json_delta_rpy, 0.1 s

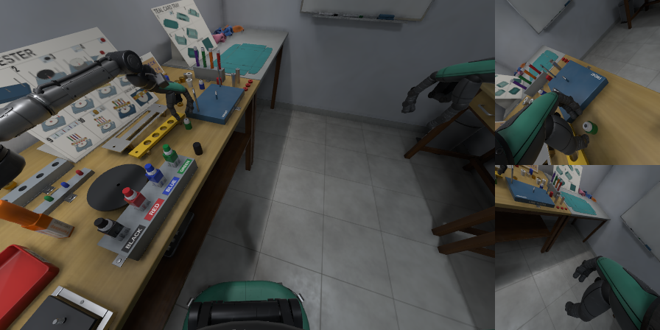R 491 -423 201, 0 0 -100, 98 20 0, 47, tips 15 16 125, 24 77 125, 6 78 125, -9 41 66, -21 39 60. L 708 218 69, 0 0 -100, -83 56 0, 39, tips 15 -20 125, 24 -74 125, 6 -73 125, -10 -40 66, -22 -39 59. Base. Camera 168 -3 427, 63 -2 -78, -3 -100 1

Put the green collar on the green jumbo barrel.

{"left": {"position": {"x": 0.3, "y": -0.2, "z": -6.4}}}
